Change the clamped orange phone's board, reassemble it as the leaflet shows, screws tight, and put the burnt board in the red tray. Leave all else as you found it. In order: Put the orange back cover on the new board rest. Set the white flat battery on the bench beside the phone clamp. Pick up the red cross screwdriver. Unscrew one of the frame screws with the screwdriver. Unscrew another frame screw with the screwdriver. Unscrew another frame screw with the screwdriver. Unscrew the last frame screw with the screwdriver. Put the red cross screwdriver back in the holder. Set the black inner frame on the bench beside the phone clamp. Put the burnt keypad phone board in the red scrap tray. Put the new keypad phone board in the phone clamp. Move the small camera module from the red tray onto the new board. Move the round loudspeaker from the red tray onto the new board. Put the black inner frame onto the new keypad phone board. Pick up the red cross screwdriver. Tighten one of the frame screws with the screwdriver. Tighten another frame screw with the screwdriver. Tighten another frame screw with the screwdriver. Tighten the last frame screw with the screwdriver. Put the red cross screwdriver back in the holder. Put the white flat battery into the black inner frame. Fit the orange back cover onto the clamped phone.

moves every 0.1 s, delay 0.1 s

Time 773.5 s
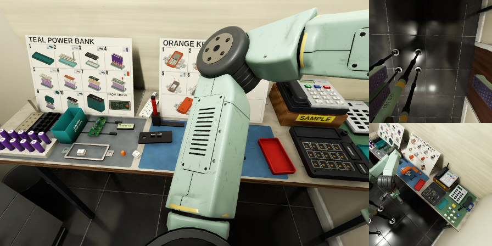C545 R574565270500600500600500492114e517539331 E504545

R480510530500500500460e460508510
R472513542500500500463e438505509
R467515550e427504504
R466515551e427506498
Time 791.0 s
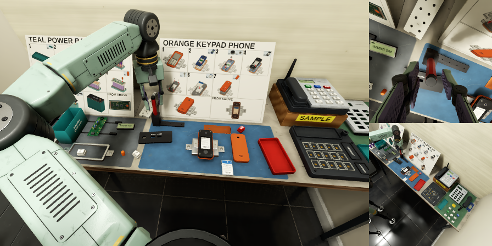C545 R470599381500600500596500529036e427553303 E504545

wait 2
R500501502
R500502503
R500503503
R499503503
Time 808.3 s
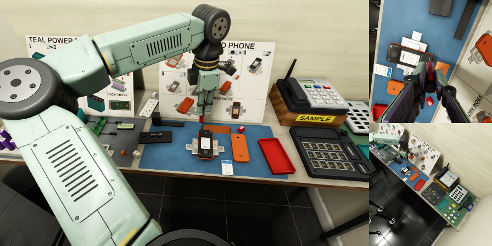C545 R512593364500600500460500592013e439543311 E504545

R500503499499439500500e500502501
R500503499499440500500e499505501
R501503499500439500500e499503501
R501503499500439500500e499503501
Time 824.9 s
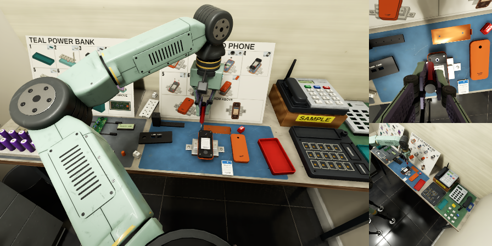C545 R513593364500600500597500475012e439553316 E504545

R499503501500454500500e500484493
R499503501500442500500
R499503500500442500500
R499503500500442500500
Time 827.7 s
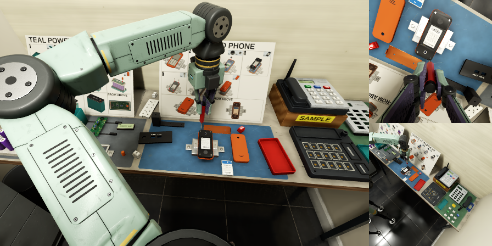C545 R512591363500600500406500465012e439541310 E504545

R503498500500523500500
R504498500501536500500
R505499500500546500500
R505501500500551500500
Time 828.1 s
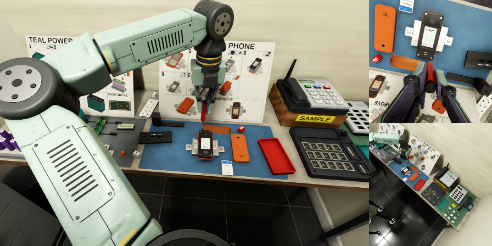C545 R513590363500600500400500495012e440543312 E504545

R505501501500552500500
R505500500500553500500
R505500500500552500500e504504505
R505500500500553500500e503501503
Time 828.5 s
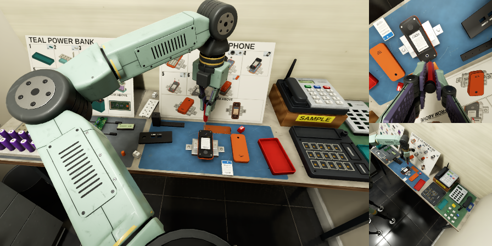C545 R515590363500600500424500565012e440550316 E504545

R505500500500554500500e504502504
R506500500500554500500e504499503
R505501500500554500500e504501504
R505500500500554500500e504499503
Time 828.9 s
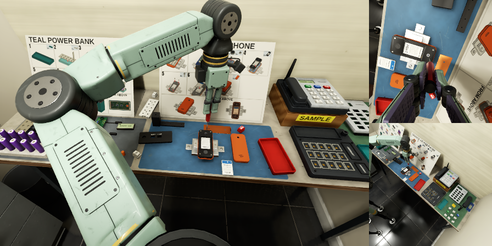C545 R518590363500600500501500600012e443550318 E504545

R505500500500552500500e503499502
R505500500500552500500e504502504
R506500500500551500500e503498502
R505501500500549500500e503498502
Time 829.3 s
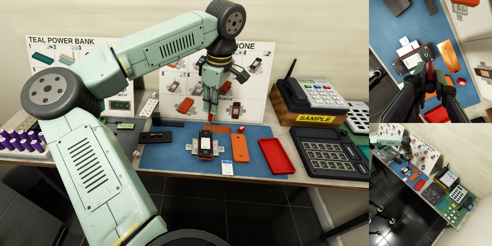C545 R519590363500600500562500579012e444551319 E504545

R503502500500539500500
R502503500500526500500
R501504500500514500500
R501503500
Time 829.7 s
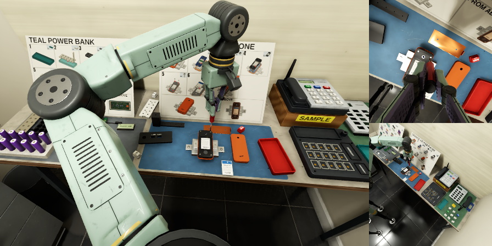C545 R521591363500600500594500533012e445552320 E504545

hold
R500500500500500500500
hold
hold
hold
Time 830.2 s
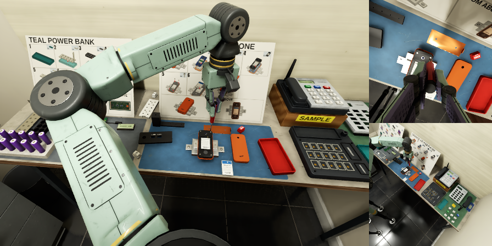C545 R521592363500600500596500529012e445553321 E504545

R501502500
R501504500
R501505500
R500504500
R500503500
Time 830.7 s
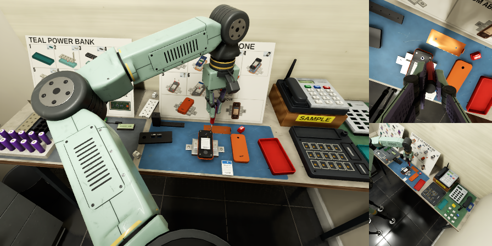C545 R522593363500600500596500529012e445553321 E504545

hold
hold
R499503500500478500500
R499503500500455500500
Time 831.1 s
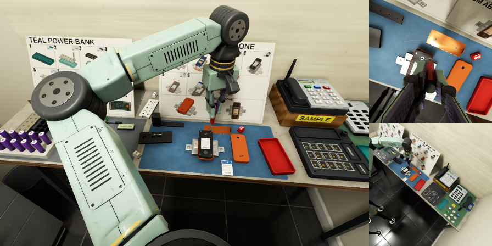C545 R522593363500600500596500529012e445553321 E504545

R499503500500445500500
R499503500499444500500
R499503500499442500500
R499503500499444500500
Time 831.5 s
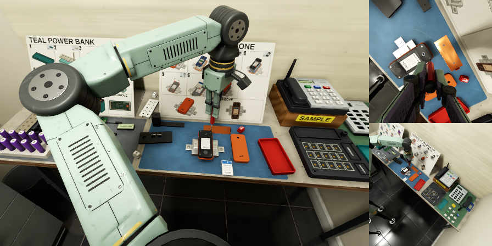C545 R521593363500600500554500584012e444547318 E504545

R499503499500444500500e500495497
R499503499500444500500
R499503499499442500500e499502500
R499503499499443500500e500500500
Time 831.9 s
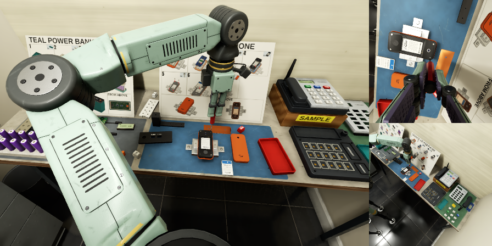C545 R521593363500600501477499597012e444543316 E504545

R500503499499443500500e499505502
R500503499499442500500e500500500
R500503499499443500500e500502501
R500503499499444500500e500500500
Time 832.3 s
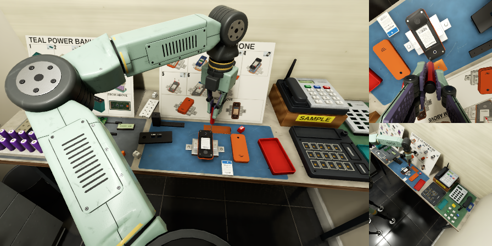C545 R521593363500600501413500550012e444543316 E504545

R501503499499444500500e499503501
R501503499499443500500e500502501
R501503499499444500500e500504502
R501503499499444499500e500502501
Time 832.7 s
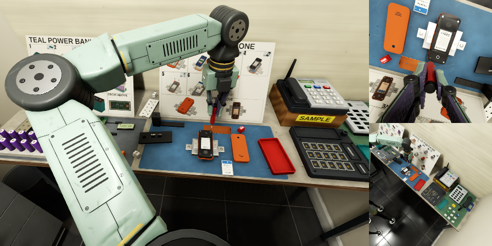C545 R521593363500600501404500472012e444543316 E504545

R501503499499443499500e500498499
R501503500500448499500e500502501
R501501500499465500500
R501499500499486500500
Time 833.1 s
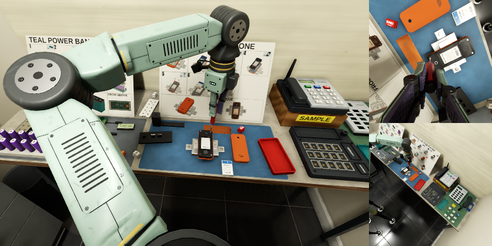C545 R521593363500600501452501412012e444543316 E504545

R500497500
R500497499500503499500
R500498500500524499500e498512505
R499500500500546500500
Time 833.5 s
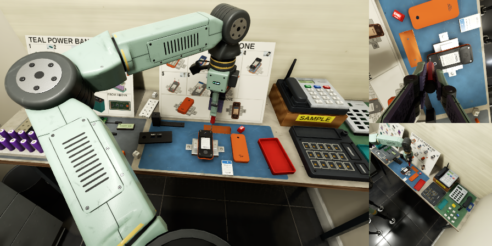C545 R521592362500600500462500408012e444543316 E504545

R499500500500556500500e499513505
R499500500500559500500
R500499500500560500500
R499500501500559501500e500508504
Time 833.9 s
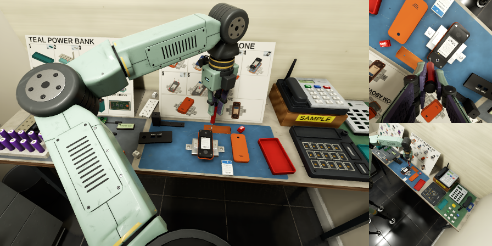C545 R521592362501600500405501468012e444551319 E504545

R499500501501558501500e500502501
R499500501501560500500e500501500
R500500500500559500500e500498499
R500500501500558500500
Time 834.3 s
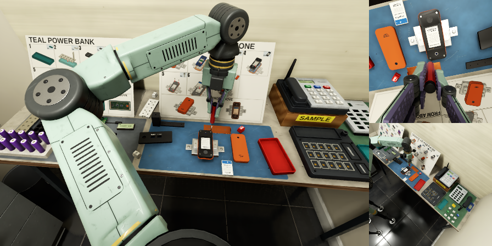C545 R521592363500600500409500541012e444551320 E504545

R500500501500558500500e500499500
R500501501500559500500e501501501
R500500501500559500500e501496499
R501500501500560500500e501499500
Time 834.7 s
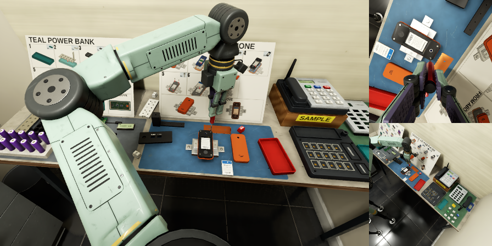C545 R521592363500600500480500598012e444551320 E504545

R500499501500560500500e501498500
R501500500500558500500e501500501
R501500500500560500500e501502502
R501500500500559500500e501498500
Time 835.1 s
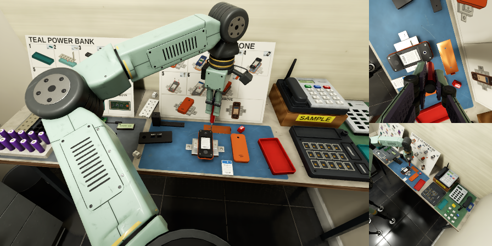C545 R521592363500600500553500585012e444551320 E504545

R501500500500559500500
R501500500500559500500e501501501
R501500500500561500500e501498500
R500500499500556501500e500494498
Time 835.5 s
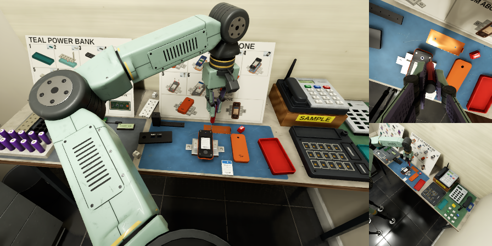C545 R522592363500600500599500517012e445552320 E504545

R500501499500536500500
R500502500500514500500
R500504500
R500504500
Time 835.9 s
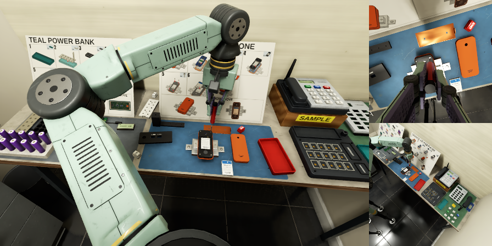C545 R522593363500600500593500463012e445551320 E504545

R500503500
R500503500
hold
hold
R500503500500476500500
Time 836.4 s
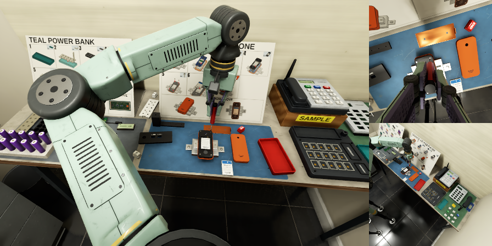C545 R522593363500600500593500463012e445552320 E504545

R499503501500452500500
R499503501500441500500e500481491
R498503501500440500500
R498503500500441500500e500486493
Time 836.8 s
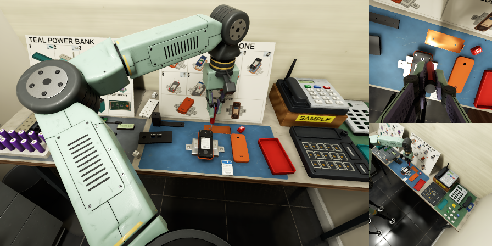C545 R522593363500600500597500526012e445546318 E504545

R498503500500439500500e499495497
R499503499499438500500e499500500
R499503499499439500500e499502500
R499503499499439500500e499502500
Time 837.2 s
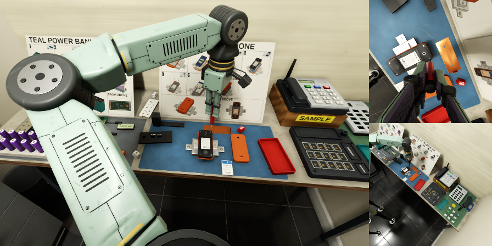C545 R521593363500600500534500594012e444543316 E504545

R499503499499439500500e499502500
R499503499499440500500e499502500
R500503498499439500500e499502500
R500503498499439500500e499502500
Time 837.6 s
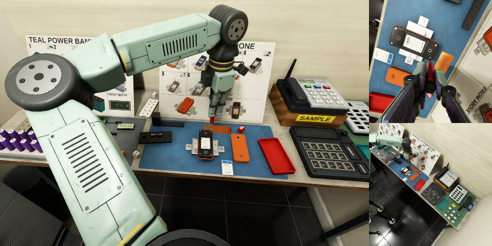C545 R521593363500600500461500592012e444543316 E504545

R500503498499439500500e500501501
R500503499499440499500e499502501
R501503499499440499500e499502501
R501503499499439499500e500502501
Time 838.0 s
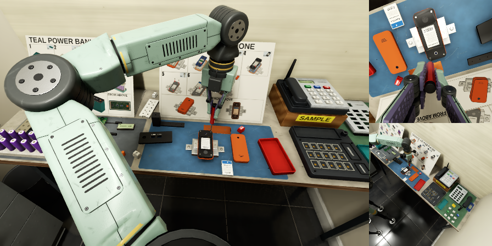C545 R521593363500600501405500531012e444543316 E504545

R501503499499439500500e500502501
R501503499499440499500e500503501
R501503500499440499500e500503501
R502503500499440499500e501497499
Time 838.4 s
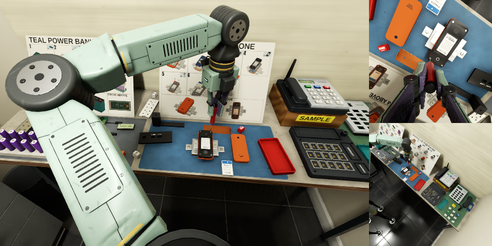C545 R521593362500600501414500448012e444543316 E504545

R502503500500443500500e501502502
R501501500500464500500
R500499500500485499500
R500497500
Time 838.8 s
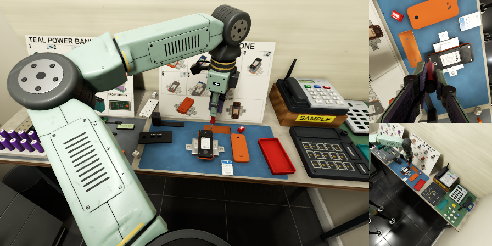C545 R522593362499600500462500407012e445543316 E504545

R501497500500503499500
R500498500500523500500
R499500500500545500500
R499500500500556500500
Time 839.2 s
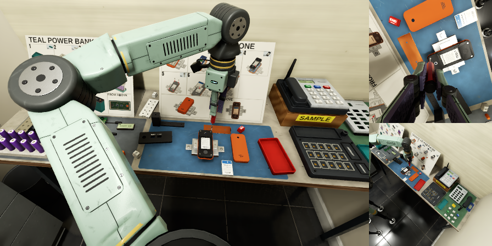C545 R521592362500600500444501417012e444544317 E504545

R499500499500560501500
R500500500500560501500
R499500500500559500500e500505502
R499500500500559500500e499500499
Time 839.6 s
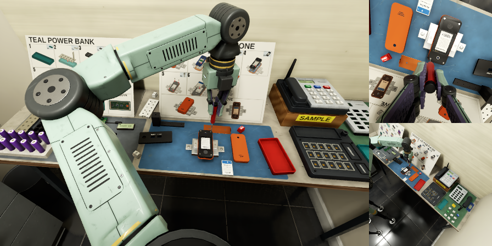C545 R521592362500600500401500488012e444551320 E504545

R499500500500559500500e500500500
R500500501500559500500e500499500
R499500502500560500500
R499500501500559500500e500497499
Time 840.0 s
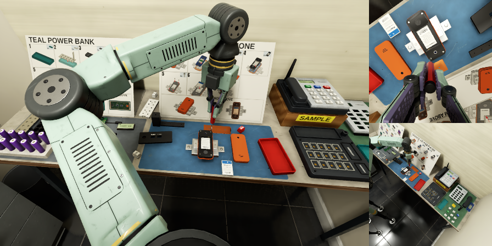C545 R521592362500600500426500567012e444551320 E504545

R500500501500559500500
R500500500500559500500e501496499
R501500501500559500500e500498499
R500500501500558500500e501498500
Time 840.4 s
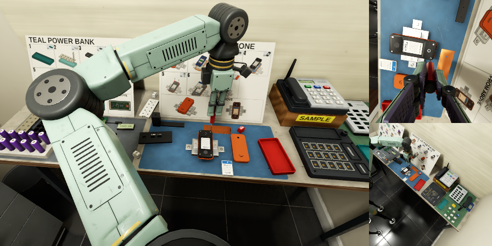C545 R521592363500600500502500600012e444551320 E504545

R501500501500559500500e500500500
R501500500500559500500e500503501
R501500500500560500500e501498500
R501500500500560500500
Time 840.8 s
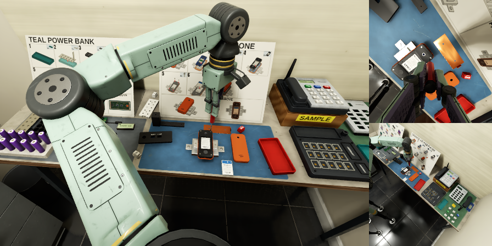C545 R521592363500600500583500555012e444551320 E504545

R501500500500559500500e500497499
R501500500500560500500e500500500
R500499500500555500500
R500501500500536500500
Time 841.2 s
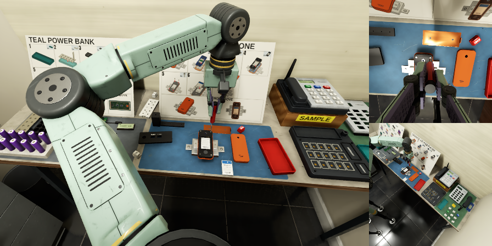C545 R521592363500600500597500475012e445552321 E504545

R500503500500514500500
R500504500
R500504500
R500503500500500500500
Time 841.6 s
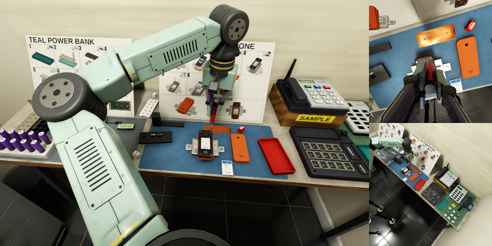C545 R522593363500600500593500464012e445554321 E504545

R500503500
hold
hold
R500503500500476500500
R500503501500452500500
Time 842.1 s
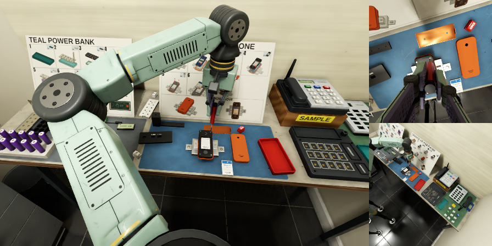C545 R522593363500600500594500466012e444554321 E504545

R499503501500441500500
R499503500500441500500e500480491
R499503500500440500500
R499503500500439500500
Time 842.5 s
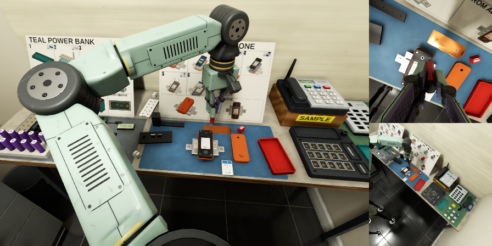C545 R521593363500600501584500554012e444545317 E504545

R499503500499439500500e499495497
R499503499499439500500
R499503499499440500500e499502500
R499503498500440500500e499500499
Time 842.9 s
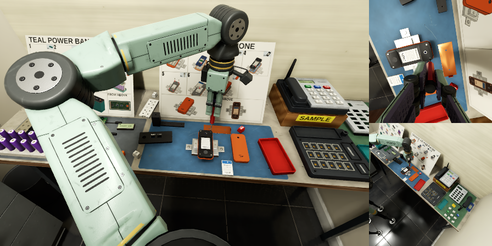C545 R521593363500600500513500599012e444542316 E504545

R500503499499440500500e499505502
R500503499499439500500e499499499
R500503499499440500500e499504501
R500503498499439499500e499500499
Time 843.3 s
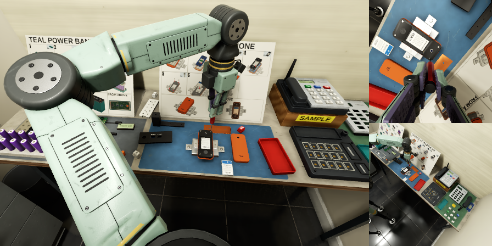C545 R521593363500600500442500582012e444542316 E504545

R500503498499439499500e499504501
R501503499499439500500e500499500
R501503499499440500500e500504502
R501503499499439500500e500499500
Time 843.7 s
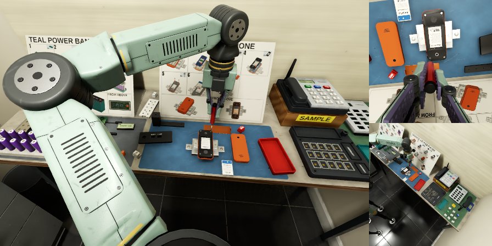C545 R521593363500600500401500510012e444543316 E504545

R501503499500439499500e499504501
R502503499500439499500e500499500
R502503500499439499500e500504502
R501503500499443499500e501500501
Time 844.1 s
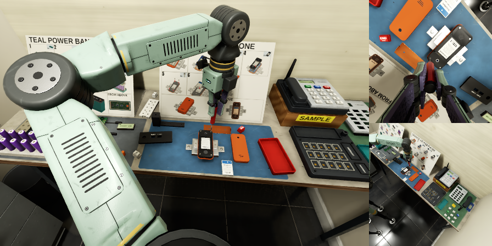C545 R521593362500600501427500431012e444543316 E504545

R501501500500463499500
R501499500
R501497500500497500500
R501497500500503500500
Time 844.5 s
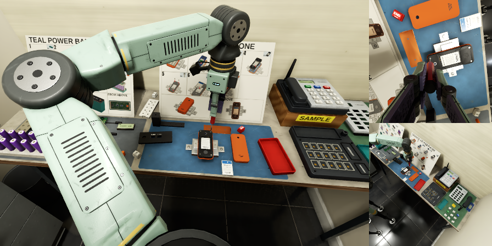C545 R522593362500600500463500407012e445541316 E504545

R500498500500523499500
R499499500500545500500
R499500500500558500500
R499500500500558500500e499514506
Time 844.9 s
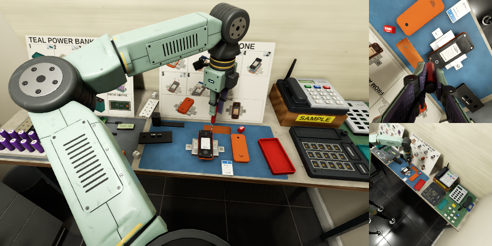C545 R521592362500600501428501431012e444544317 E504545

R499501499500559501500
R499500500500560501500
R499500500500559500500e500505502
R499500501500560500500
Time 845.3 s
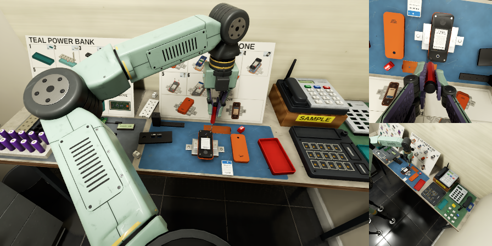C545 R521592362500600500400500510012e444551319 E504545

R499500501500559500500e500498499
R500501501500560500500e501499500
R499500501500559500500e500498499
R500499500500558500500e500499500
